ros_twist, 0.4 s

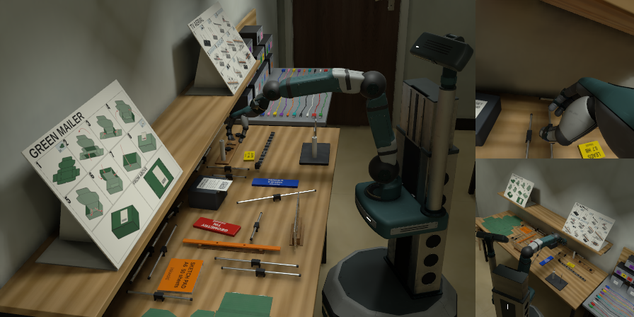R 598 -168 172, 31 26 -92, 67 -75 1, 32, tips 15 23 125, 21 71 126, 4 71 125. Base. Camera 849 1673 1025, -12 -88 -45, -98 17 -7

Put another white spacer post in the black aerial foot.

twist: {linear: {x: 0.023, y: -0.093, z: -0.030}, angular: {x: -0.13, y: -0.04, z: -0.04}}
gripper: {position: 0.032}
thumb: {thumb_x: 0.000, thumb_y: 0.000, thumb_z: 0.000}
index: {index_x: 0.000, index_y: 0.000, index_z: 0.000}
middle: {middle_x: 0.000, middle_y: 0.000, middle_z: 0.000}
cmd_vel: {linear: {x: -0.001, y: 0.000}, angular: {z: -0.003}}
